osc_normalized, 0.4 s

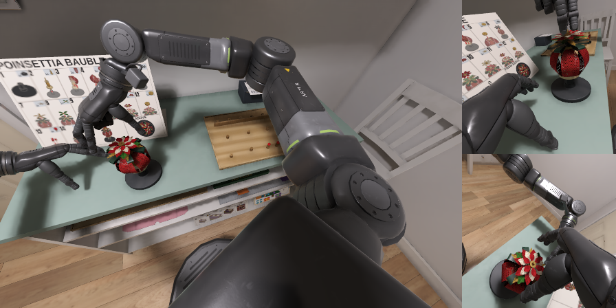R 486 -34 987, -6 5 -100, 12 99 4, 96, tips 15 -11 123, 23 105 125, 6 106 125, -10 40 66, -21 39 60. L 563 85 861, -37 -39 -84, -31 91 -29, 96, tips 15 12 123, 21 -106 124, 4 -106 125, -13 -107 122, -28 -104 102. Base. Head -43 49. Camera 102 -53 1306, 40 -44 -80, -67 -74 7

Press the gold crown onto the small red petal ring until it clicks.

[-0.040, -0.210, 0.144, -0.014, -0.010, -0.242, -0.29, 0.000, 0.104, 0.002, -0.001, -0.105, 0.003, 0.000, -0.107, 0.000, 0.000, 0.000, 0.000, 0.000, 0.000, 0.000, 0.001, 0.002, -0.001, 0.000, 0.000, 0.000, -1.00, 0.000, 0.000, 0.000, 0.000, 0.000, 0.000, 0.000, 0.000, 0.000, 0.000, 0.000, 0.000, 0.000, 0.000, 0.000, 0.000, 0.000, 0.000, 0.000, 0.000]
